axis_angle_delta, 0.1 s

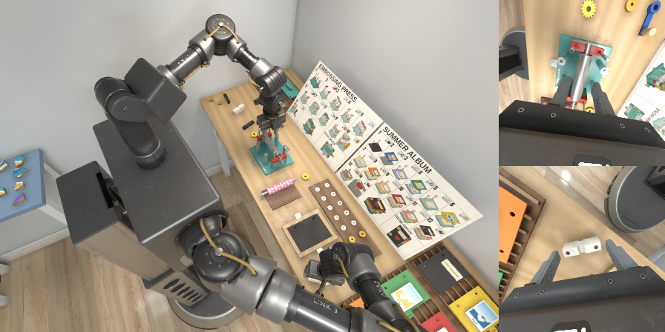R 333 -383 40, -1 0 -100, -67 75 1, 86. L 511 171 144, 0 0 -100, 99 -11 0, 40. Base. Camera 67 -413 1027, 27 47 -84, 84 -54 -4

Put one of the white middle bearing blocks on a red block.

right position: 0.0 0.0 -1.2; rotation: 0.34 -0.94 -0.09 0.2
left position: 0.4 4.4 1.9; rotation: 0.17 0.02 0.99 1.5; gripper: 8.0
base: 0.0 0.0 0.0
